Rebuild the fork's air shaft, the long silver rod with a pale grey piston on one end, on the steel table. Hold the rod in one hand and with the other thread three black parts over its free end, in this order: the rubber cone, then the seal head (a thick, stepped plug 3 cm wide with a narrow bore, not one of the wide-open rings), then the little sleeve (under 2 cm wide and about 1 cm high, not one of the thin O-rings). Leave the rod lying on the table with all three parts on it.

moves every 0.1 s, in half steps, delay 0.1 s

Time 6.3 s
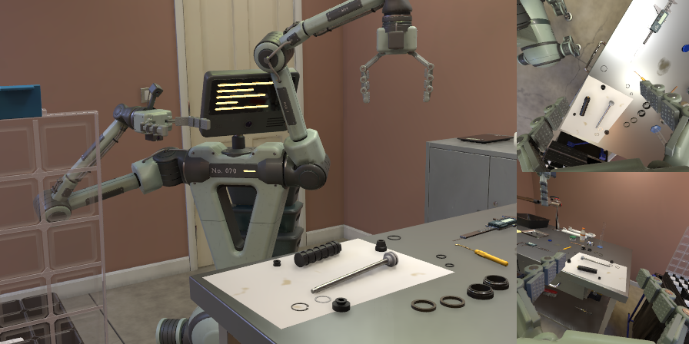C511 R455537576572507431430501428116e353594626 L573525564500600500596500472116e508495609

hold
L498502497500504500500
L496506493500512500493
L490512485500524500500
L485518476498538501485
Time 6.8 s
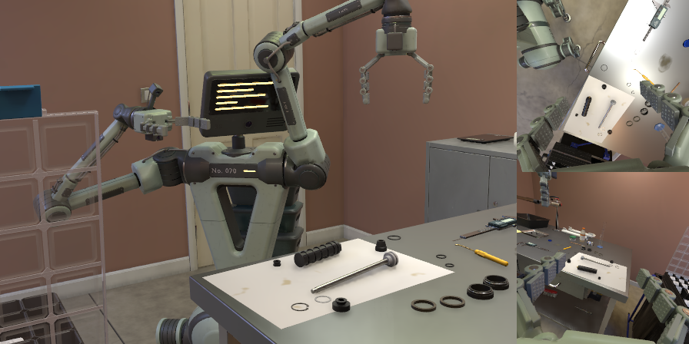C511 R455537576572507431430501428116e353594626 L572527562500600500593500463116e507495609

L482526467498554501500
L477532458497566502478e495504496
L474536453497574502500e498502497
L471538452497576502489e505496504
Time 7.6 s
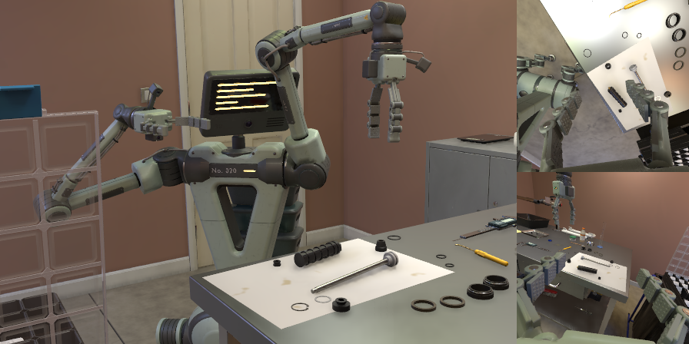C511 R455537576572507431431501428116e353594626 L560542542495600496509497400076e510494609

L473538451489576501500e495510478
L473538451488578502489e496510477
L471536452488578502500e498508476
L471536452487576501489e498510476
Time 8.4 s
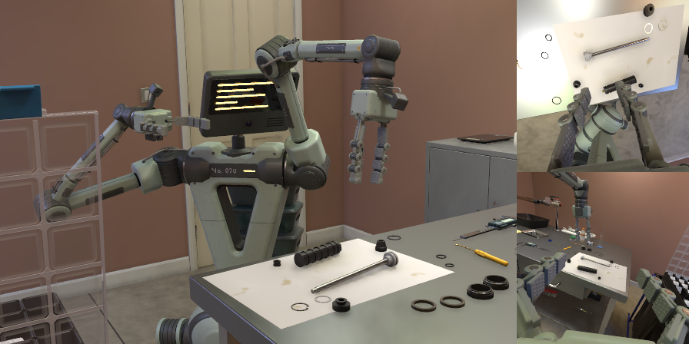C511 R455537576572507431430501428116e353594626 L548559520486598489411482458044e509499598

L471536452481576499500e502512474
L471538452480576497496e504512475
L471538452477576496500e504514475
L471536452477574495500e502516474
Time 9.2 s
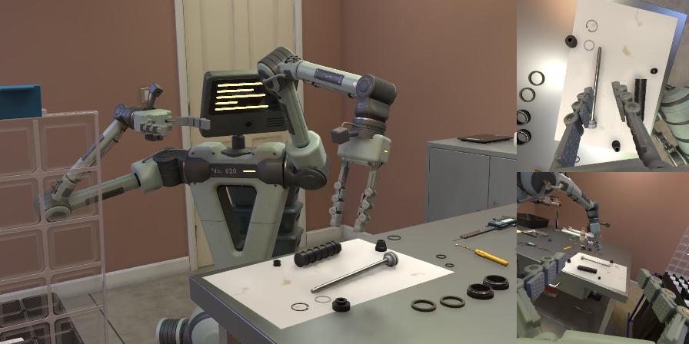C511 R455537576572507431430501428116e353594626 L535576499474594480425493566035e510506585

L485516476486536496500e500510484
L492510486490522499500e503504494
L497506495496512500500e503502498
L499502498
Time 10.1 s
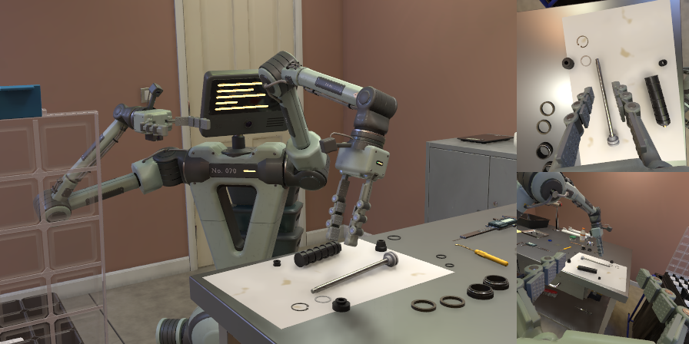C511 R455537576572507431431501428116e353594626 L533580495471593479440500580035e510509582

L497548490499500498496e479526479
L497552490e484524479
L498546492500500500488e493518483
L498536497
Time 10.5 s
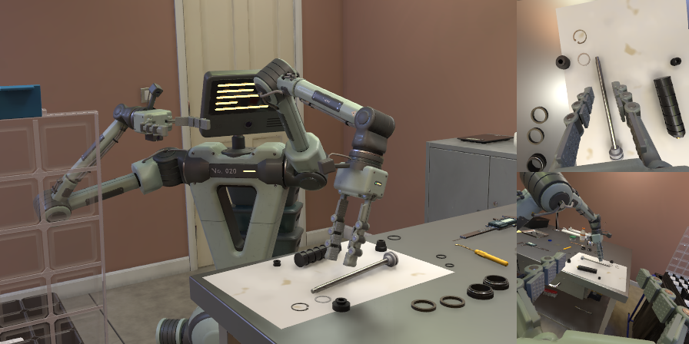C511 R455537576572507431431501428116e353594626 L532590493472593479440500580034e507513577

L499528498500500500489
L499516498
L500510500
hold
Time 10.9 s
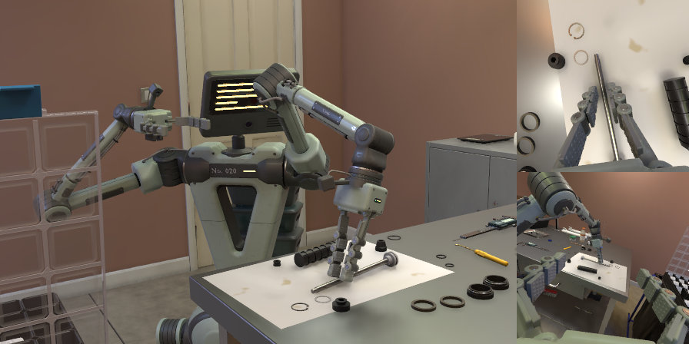C511 R455537576572507431431501428116e353594626 L532595493471593479441500580019e507515576

hold
L500500500500500500481
hold
hold
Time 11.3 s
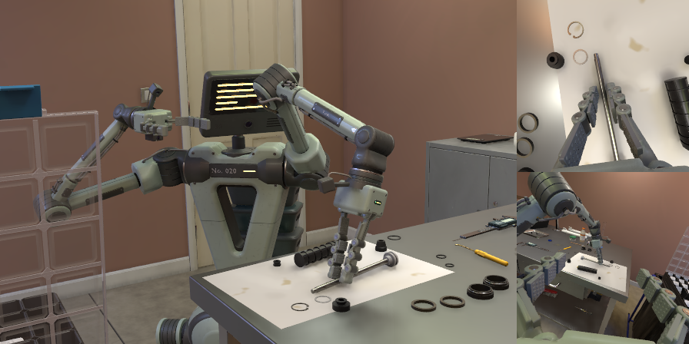C511 R455537576572507431431501428116e353594626 L532596493471593479441500580010e507515576

hold
hold
hold
hold
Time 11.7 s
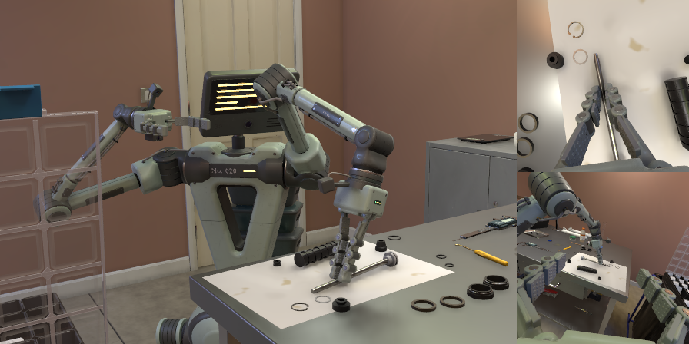C511 R455537576572507431431501428116e353594626 L532596493471593479440500580009e507515576

hold
R511506496501498502500 L500488500
R528512489503498505491 L500476500
R551522481506496510500 L500458500498500501500
R571532475510494513484 L501446502496502505500
R585536471510492515500 L503446505492504511500
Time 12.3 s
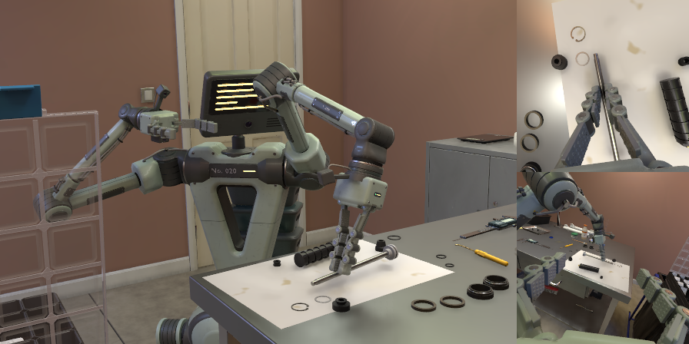C511 R464541573573513433433500426114e359590615 L532589493471593478441501580009e508512579

R593540469511492517481 L504454507488506516500
R593542466512492518500 L505466509482506521500e525478516
R592542467512490518492 L506472510480508525500e525482511
R592542467511490517500 L506476510479510528500e526488506
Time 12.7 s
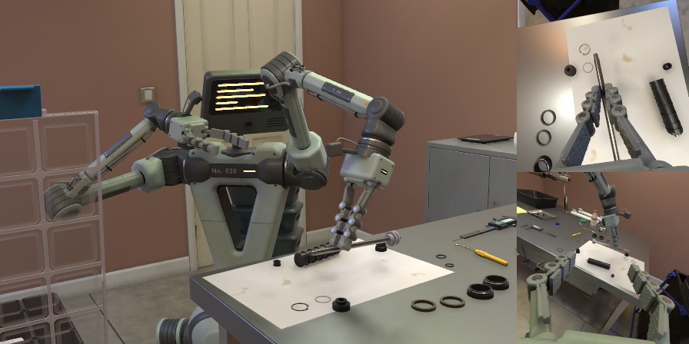C511 R484550566575529440438498422091e374584597 L533580495457585469444502583009e513507583

R593542466511492517490 L507476512479510528500e532488505
R593542466511492519500 L507476512479508528500e538488506
R592540467511492519490 L507474512479508528500e532494500
R592540467511492517500 L507476512479510528500e538494499
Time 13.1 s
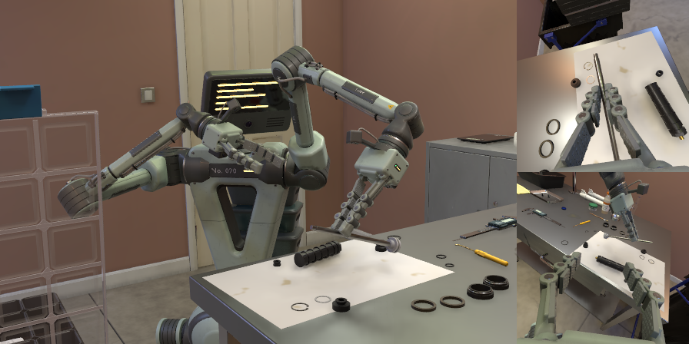C511 R505559558573544448444497417075e391578585 L534574497438567459449505586009e521505583

R592540467511492517490 L506476510478510526500e549490502
R593542466511490517500 L507474512476510527500e541498496
R593542466511490517490 L508474514477510529500e536506491
R591540466511492517500 L507476512479510528500e548504496
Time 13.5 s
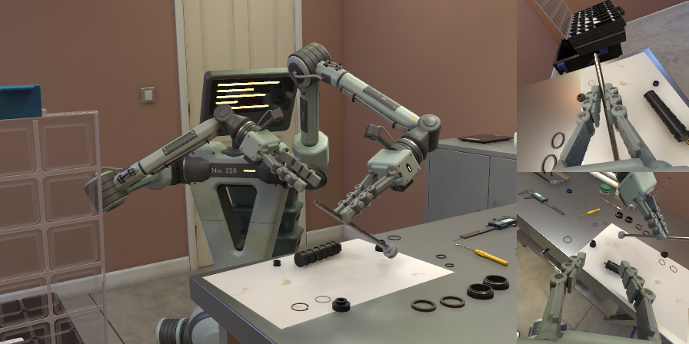C511 R526568551570558458450497413060e411573579 L536568500423545454454511588009e530504583

R592538467511492517490 L507476512479510528500
R592538467510492515500 L508474514479508528500
R587538468510492515494 L507474512478508526500
R571532475509494511500 L507476512480508525500
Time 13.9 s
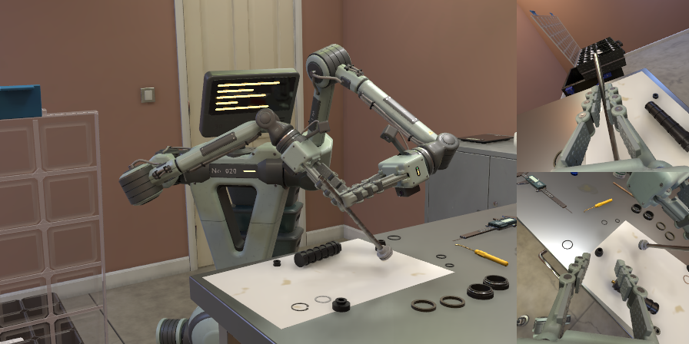C511 R546577543563571468456499410045e434568577 L537562503413519454457516589009e543505583

R552524483505496509500e555472508 L506480510480508522500
R528512489e526472506 L502484508486506517500
R512502493500500500500 L501490506492504511500
hold
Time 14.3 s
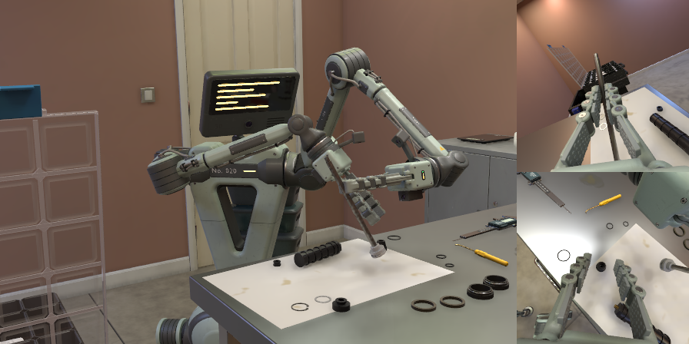C511 R556582540560576473459500409043e443564578 L538559505409500458459521589009e551507582

hold
L500500500
hold
R500502500
R501510497
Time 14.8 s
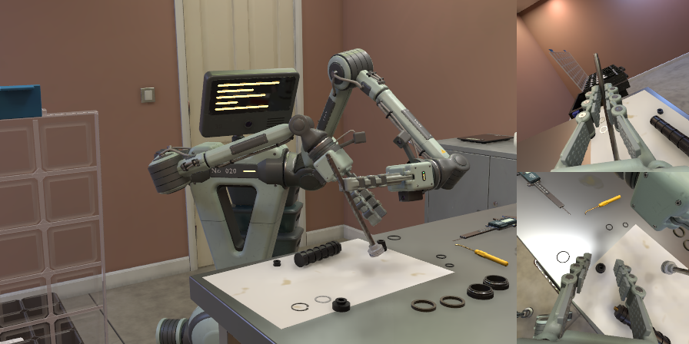C511 R556582540560575473459500409043e443564578 L538558505409498458459521589009e551507582

R503524496500500500497
R504540495
R506550494500500500492
R505544493
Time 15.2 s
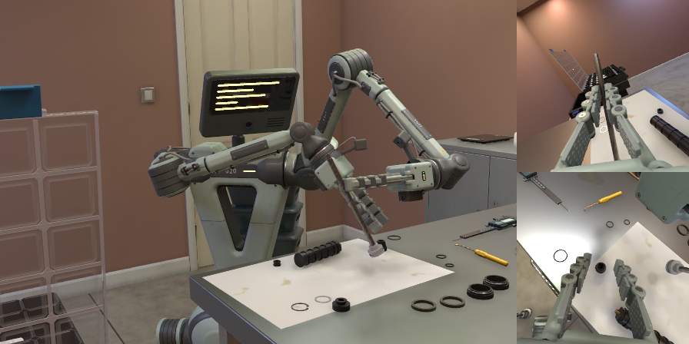C511 R557588539560575473459500409043e442568578 L538558505409499458459521589009e551507582

R504534495500500500489
R502522499
R501512502
hold
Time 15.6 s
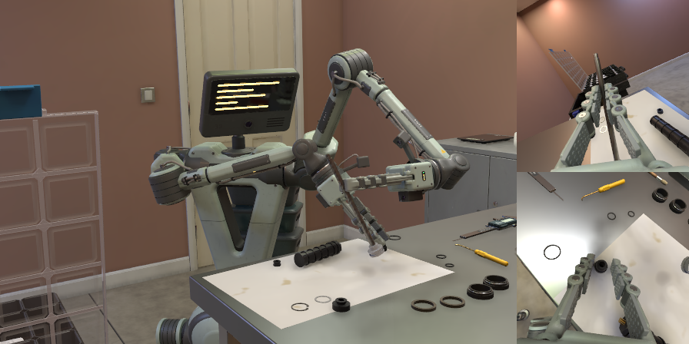C511 R558595538560575473459500409031e442571578 L538558505409499458459521589009e551507582

hold
R500500500500500500491
hold
hold
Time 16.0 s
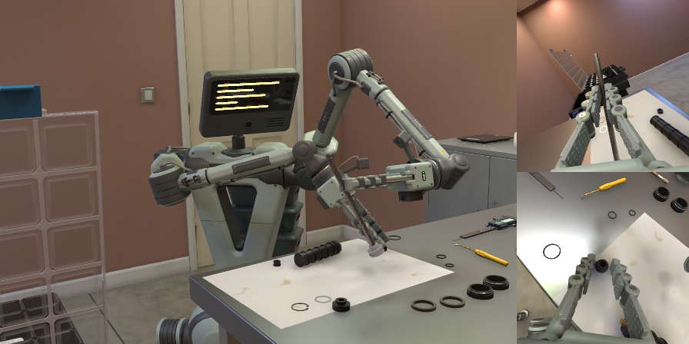C511 R558595538560575473459500409024e442571578 L538558505409499458459521589009e551507582

hold
hold
hold
R500490500
R499478498
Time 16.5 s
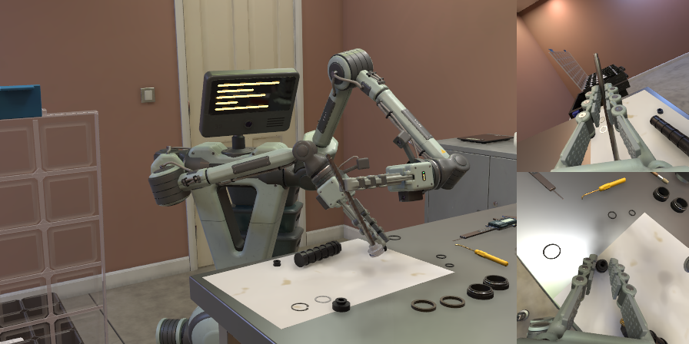C511 R558595538560575473459500409023e442571578 L538558505409499458459521589009e551507582

R494462497502500499500
R488448495502504495500
R473436488500510491500
R457430480501514486500
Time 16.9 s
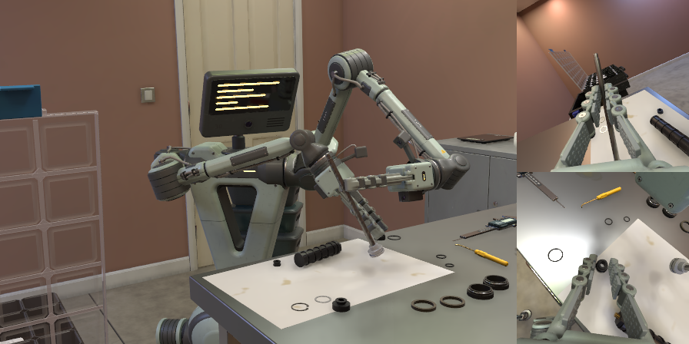C511 R556586537561574472457502410023e440566578 L538558505409499458459521589009e551507582

R444430474501518481500
R438432470502522478500
R435432470501524477500
R435432470501522477500
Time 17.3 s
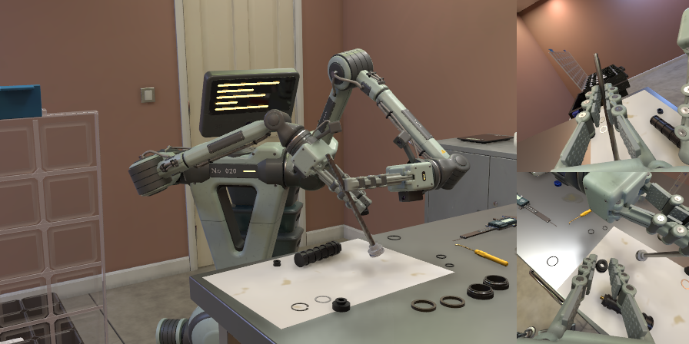C511 R543570531567565462444510418023e426564577 L538558505409499458459521589009e551507582

R435430470501522477500e449504503
R435432470502522478500e455502505
R435434470502522478500e454494507
R437432469501524477500
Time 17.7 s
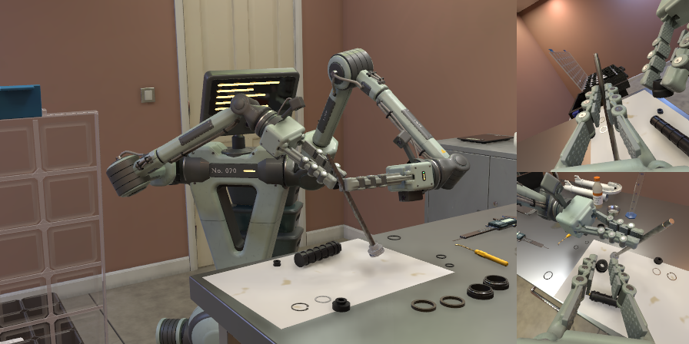C511 R528554524569553451433521428023e414564579 L538558505409499458459521589009e551507582

R446436468502522478500
R456444465502518483500
R475460463500512488500
R495474466500508491500
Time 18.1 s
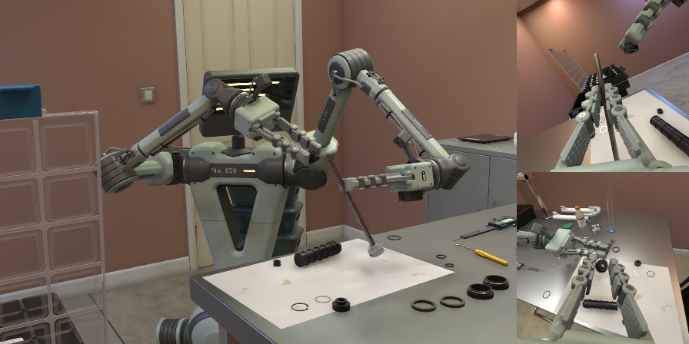C511 R517541517568543441427533439023e410562580 L538558505409499458459521589009e551507582

R509486475
R509494483
R505498493
hold
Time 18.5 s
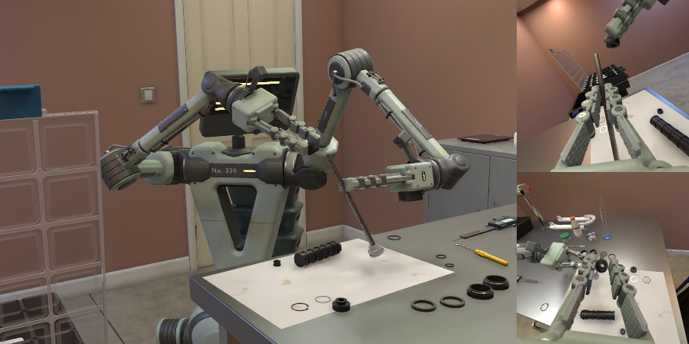C511 R518538512568541440427535441023e413561579 L538558505409499458459521589009e551507582

hold
R505498493
R509496483
R516494475
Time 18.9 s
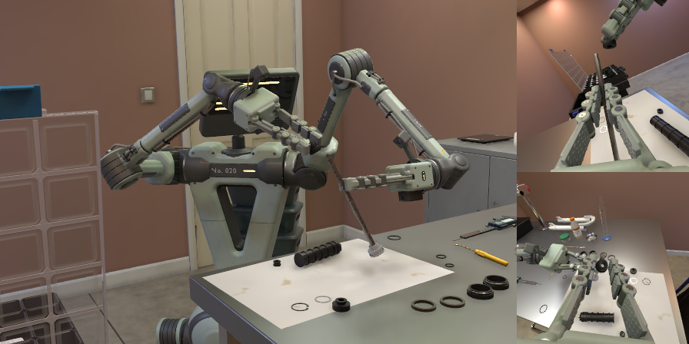C511 R519538510568541439427535441023e414560579 L538558505409499458459521589009e551507582

R517492472501500502500
R515496478
R511502487
R506508494
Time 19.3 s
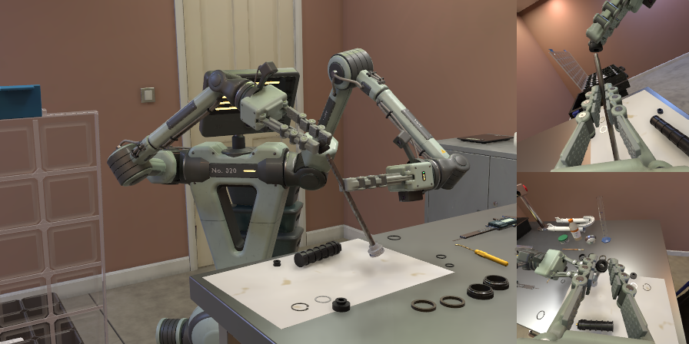C511 R522537505568542440427534441023e420558579 L538558505409499458459521589009e551507582

R504510500
R504508500
R503506501
hold
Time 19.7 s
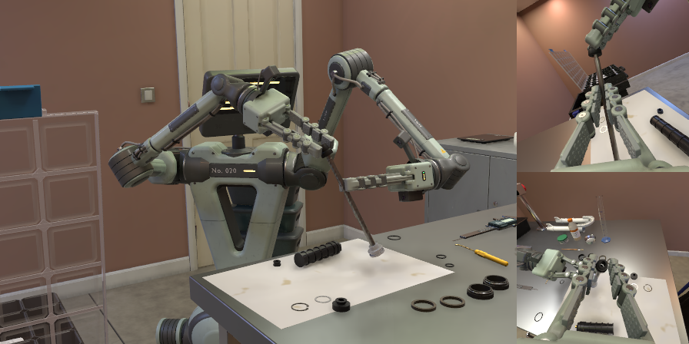C511 R523539505568542440427534441023e420559579 L538558505409499458459521589009e551507582

hold
R500500500
hold
R500500500500500500490
R500500500500500500490
R500500500500500500490
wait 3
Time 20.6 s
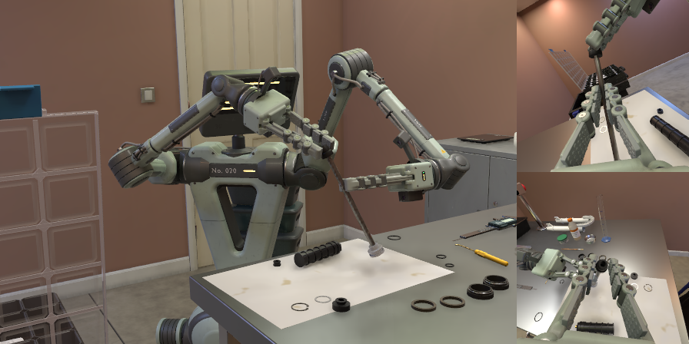C511 R523539505568542440427534441022e420559579 L538558505409499458459521589009e551507582

R500500500500500500490
R500500500500500500490
R500500500500500500490
R500500500500500500490
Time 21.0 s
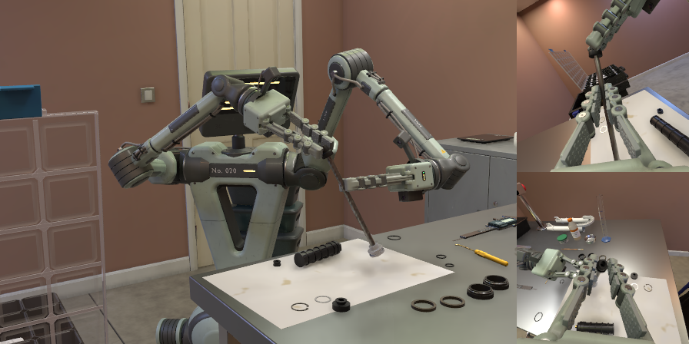C511 R523539505568542440427534441021e420559579 L538558505409499458459521589009e551507582

hold
hold
hold
hold
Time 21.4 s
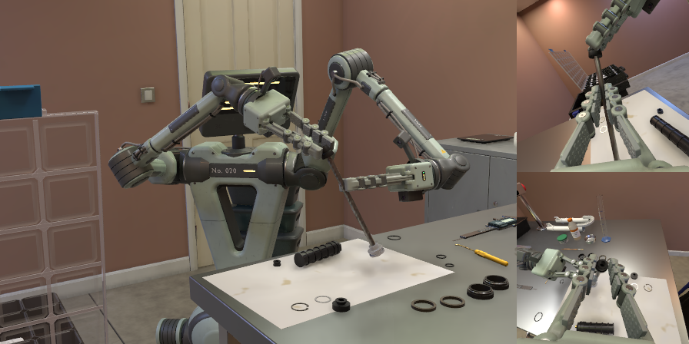C511 R523539505568542440427534441022e420559579 L538558505409499458459521589009e551507582

hold
hold
R499502503500498496500
R497504504500498491500
R498506501
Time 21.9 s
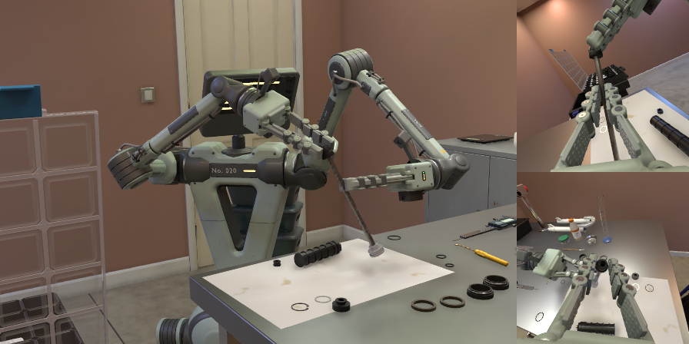C511 R523540506570540440428537441023e419561578 L538558505409499458459521589009e551507582

R500506500
R502506499503498496500
R499504498503498494500 L500498500
R500502500499502503500
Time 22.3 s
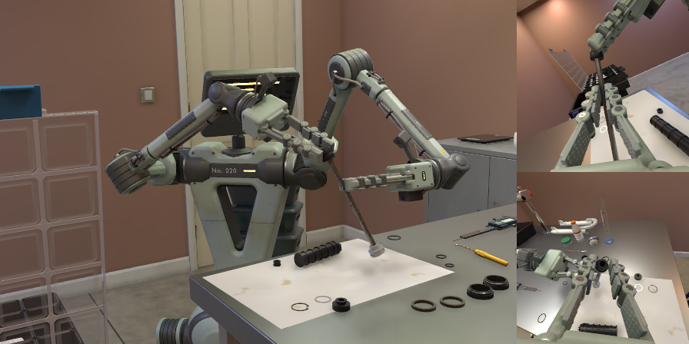C511 R523541505572538441430540440023e418564578 L538558505409499458459521589009e551507582

R505500504493504513500
R505502504493504504500
R502504499498500492500
R499502494505496497500
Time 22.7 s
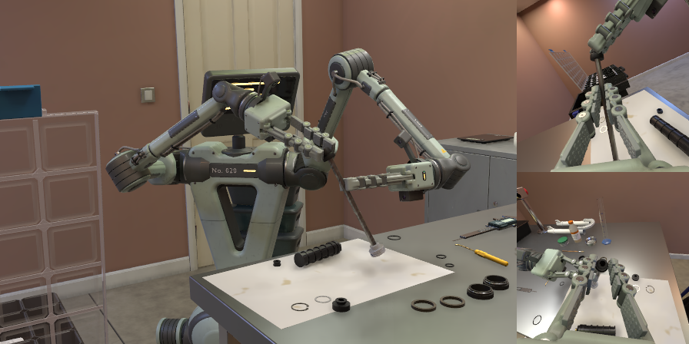C511 R524541506570537438428536441023e418563578 L539558505409499458459521589009e551507582

R503500494511494508500
R507500496514494513500
R504500495515494510500
R501498497508496507500
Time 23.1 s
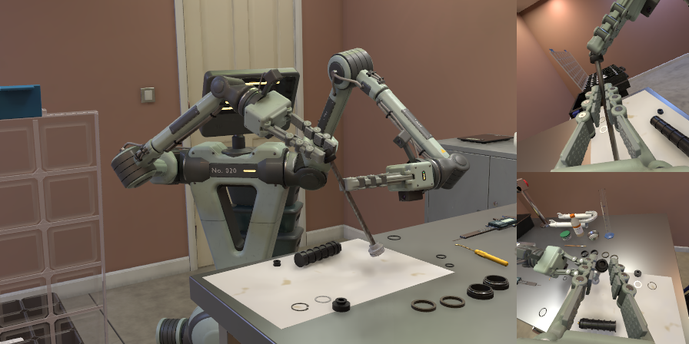C511 R524541505570548446429537441023e423558578 L538558505409498458458521588009e551506582

hold
hold
hold
R506516499
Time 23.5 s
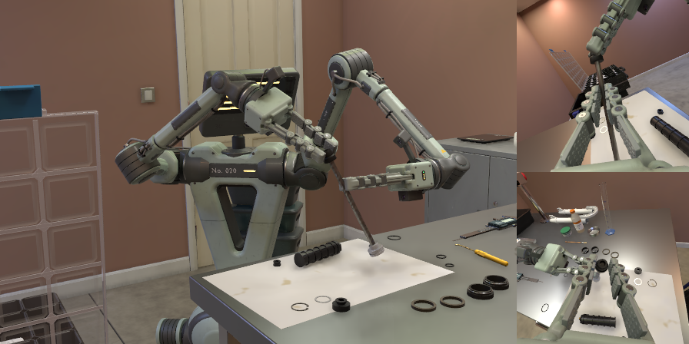C511 R524541505569549447428537441023e424557579 L538558505409498458459521589009e551507582

R513530499
R516534500
R512528500
R507514501
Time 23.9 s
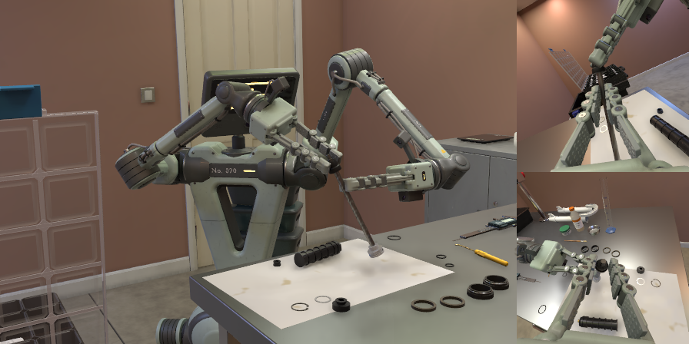C511 R527547505569549447429537441023e424561578 L538558505409499458459521589009e551507582

hold
hold
hold
R499500498502500499512
hold
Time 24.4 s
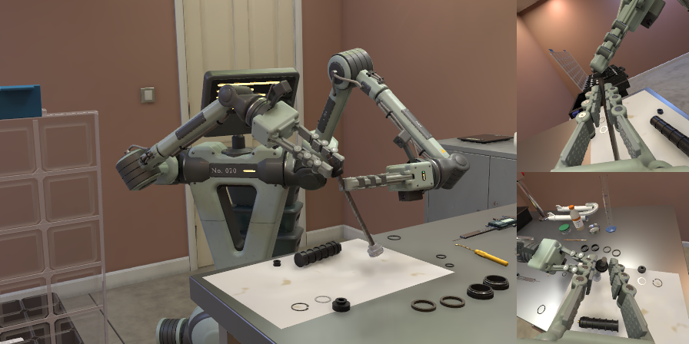C511 R528548505569549447429537441023e424561578 L538558505409499458459521589009e551507582

hold
hold
hold
hold
